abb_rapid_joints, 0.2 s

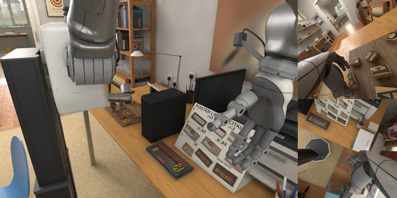R joints -4 145 -36 111 -39 63 163, 278 -502 527, -79 1 -61, 61 0 -79, 104, tips 9 -10 133, 25 112 135, 7 113 135, -11 113 131. L joints -12 31 -1 91 -4 -100 120, 296 628 63, -4 5 -100, 52 -85 -6, 59, tips 12 -13 134, 26 -88 135, 7 -88 135, -11 -44 71. Torso joints 897. Base. Camera 30 -735 750, 34 85 -40, 93 -37 0
T_ROB_R: MoveAbsJ [-4.1,145.3,-36.2,111.3,-39.5,63.0,163.3], vmax, fine, tool0;
T_ROB_R: g_MoveTo 103.7;
T_ROB_R: Set_thumb [8.8,-10.0,133.1];
T_ROB_R: Set_index [24.9,112.3,134.9];
T_ROB_R: Set_middle [6.5,112.7,135.3];
T_ROB_R: Set_ring [-11.4,113.2,131.3];
T_ROB_L: MoveAbsJ [-11.7,31.4,-1.4,90.9,-3.6,-100.0,120.2], vmax, fine, tool0;
T_ROB_L: g_MoveTo 59.0;
T_ROB_L: Set_thumb [12.4,-12.7,133.7];
T_ROB_L: Set_index [25.6,-87.8,135.2];
T_ROB_L: Set_middle [7.0,-88.1,135.0];
T_ROB_L: Set_ring [-10.8,-43.8,71.3];
Set_torso [896.7];
Set_base [0.0,0.0,0.0];

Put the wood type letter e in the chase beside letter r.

T_ROB_R: Set_thumb [8.8,-9.9,133.1];
T_ROB_R: Set_index [24.9,112.2,134.9];
T_ROB_R: Set_middle [6.5,112.7,135.4];
T_ROB_R: Set_ring [-11.4,113.0,131.4];
T_ROB_L: MoveAbsJ [-11.8,31.0,-1.7,89.2,-3.8,-98.2,120.6], vmax, fine, tool0;
T_ROB_L: g_MoveTo 59.3;
T_ROB_L: Set_thumb [12.1,-12.0,133.9];
T_ROB_L: Set_index [25.6,-88.0,135.3];
T_ROB_L: Set_ring [-10.8,-43.8,71.4];
Set_base [0.1,0.0,0.0];
